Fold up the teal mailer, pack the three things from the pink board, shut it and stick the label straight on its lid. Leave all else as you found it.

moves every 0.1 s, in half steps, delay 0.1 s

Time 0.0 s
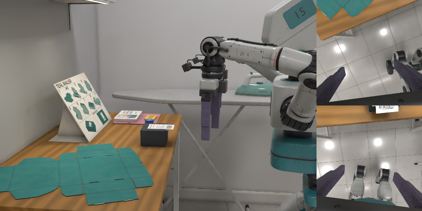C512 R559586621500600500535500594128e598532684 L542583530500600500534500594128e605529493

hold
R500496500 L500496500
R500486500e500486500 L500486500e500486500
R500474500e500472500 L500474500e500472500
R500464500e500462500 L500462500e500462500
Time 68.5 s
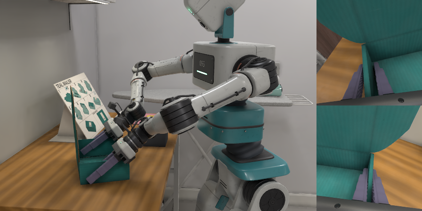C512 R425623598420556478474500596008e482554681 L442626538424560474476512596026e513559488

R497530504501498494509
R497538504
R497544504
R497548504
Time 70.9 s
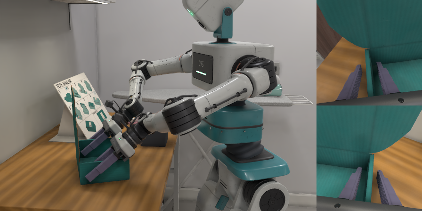C512 R425623599424562479474500596040e482552682 L441623538424561479473500596040e516558484

hold
R500502500
hold
R502502500 L502502500
R504500501 L504500499
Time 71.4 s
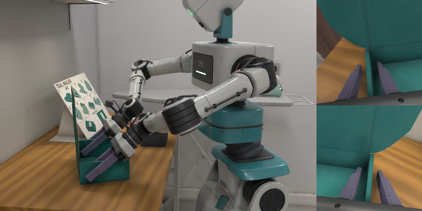C512 R425623599424562479474500596040e482552682 L441623538424561479473500596040e516558484

hold
hold
hold
R508490503504500482500 L508490501504500482500
R517476506511500465500 L518476504511500465500e496454487
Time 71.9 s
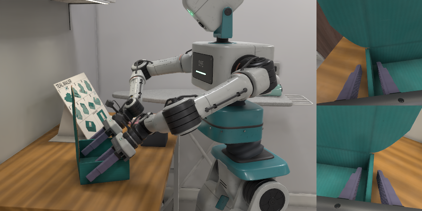C512 R425622599424562479474500596040e482552682 L442622538424561479473500596040e516558484

R527460508514502453500e492448499 L529460508514500453500e494438487
R537452509515502446500e494466497 L539452511515500446500
R549442513516500440500e491460491 L548442515516500440500
R560436516517500436540e485454478 L562436516517500436500
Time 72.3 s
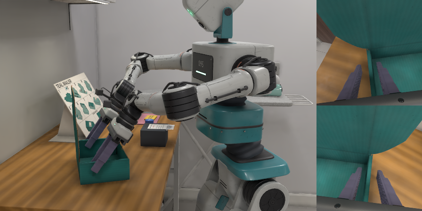C512 R431615601447584487475500597040e480543682 L447615539447584485473500596040e515547482

R549446529510506453540 L581444497515502450500
R524468548503514478540 L593460468510500469500
R509484580499528494540 L601474451505500478500
R506482604497538496540 L602474447505500480500
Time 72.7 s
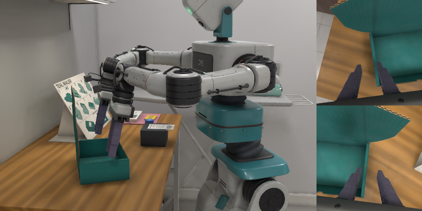C512 R440603609477597495482501598063e483536686 L466602536482598496474499596040e521538474

R510486618497542496540 L602474447505500480500
R516492619497544496540 L602476447503498480500
R518498619497544494525 L585480455502498482500
R518500619497542494500 L563484466502500486500
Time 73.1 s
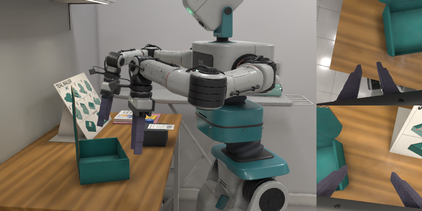C512 R442601631479598498510504599121e493536699 L486597527493600499474499596040e531537465

R520502620497542496500 L537492481
R520502620497542496500
R520502620497542494500 L502502498
R520502620497544494500
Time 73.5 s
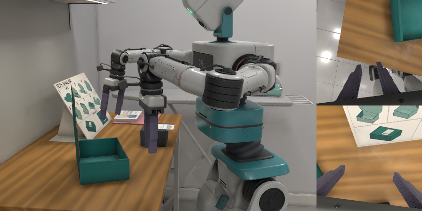C512 R447601657482598501541507591128e510537712 L495594522499600500474500597040e537536460

R520502620499544494500
R521502618499542496500
R521502618497542496500e558506518
R518500619497542496500e551508513 Le498496498
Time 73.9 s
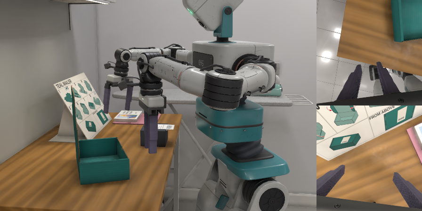C512 R451601683487599503568507573128e525537719 L495594522499600500474500596040e537536460

R518500619497542496500e541506510
R520502620497542494500e531502506
R520502620497542494500e524502503
R521500618499542496500e516502502
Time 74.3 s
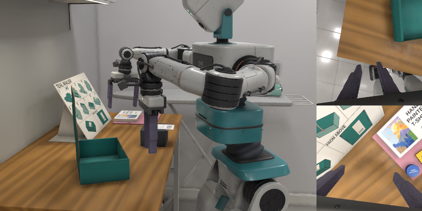C512 R456601710492600503588506547128e535538721 L495594522499600500474500596040e537536460

R521500618499544496500e506500501
R518502619497542496500e492500499
R509512616497542496500
R497526611499542496500
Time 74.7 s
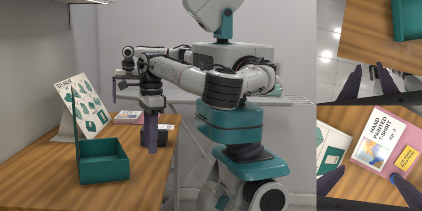C512 R460601736496600501599503517128e536538721 L494594522499600500474500596040e537536460

R490530589501536496500
R485530565501526496500
R489520537502514498500
R494508513
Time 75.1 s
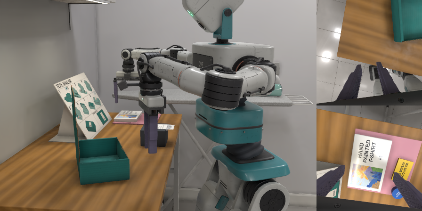C512 R459608756500600499599500488128e522539718 L494594522499600500474500596040e537536460

hold
hold
hold
hold
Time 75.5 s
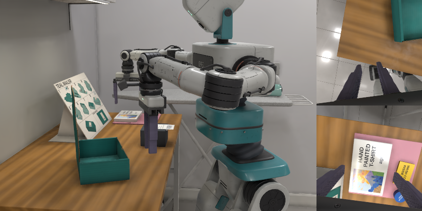C512 R458608757500600500599500488128e523539718 L494595522499600500474500596040e537536460

R498500500
R498498500 L500498500
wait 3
E495500
E474500
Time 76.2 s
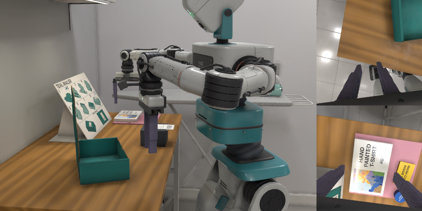C512 R458608757500600500599500488128e522539718 L494594522499600500474500596040e537536461

E443500
E413500
E396500
E400500
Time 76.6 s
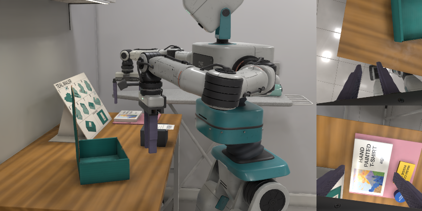C512 R458608757500600500599500488128e522539718 L494594522499600500474500596040e537536461

E424500
hold
hold
hold
